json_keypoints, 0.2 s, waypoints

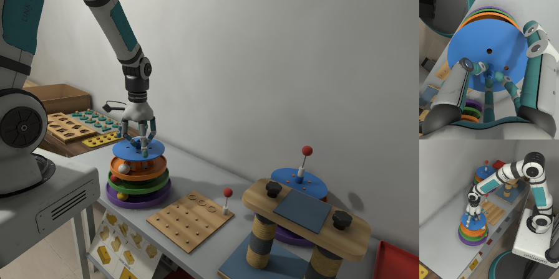R 483 34 201, 0 0 -100, 91 -42 0, 18, tips 0 -16 145, 89 -29 145, 10 14 145, -11 14 146, -95 -31 143. Base. Camera -172 -459 583, 86 31 -40, 37 -92 9
{"arm": {"points": [483.3, 34.2, 320.5, 466.2, 41.9, 200.5, 500.6, 26.1, 200.6], "thumb": [0.0, -15.8, 145.3], "index": [88.8, -28.7, 144.8], "middle": [9.6, 14.2, 145.1], "ring": [-10.8, 14.1, 145.7], "little": [-94.8, -30.5, 143.4]}, "base": [0.0, 0.0, 0.000]}

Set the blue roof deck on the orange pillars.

{"arm": {"points": [482.6, 34.3, 315.7, 472.1, 38.7, 195.7, 493.1, 29.3, 195.7], "thumb": [0.0, 7.0, 130.4], "index": [88.9, -28.6, 144.7], "middle": [-2.7, -2.0, 132.4], "ring": [1.8, -4.5, 131.7], "little": [-99.3, -32.0, 139.5]}}
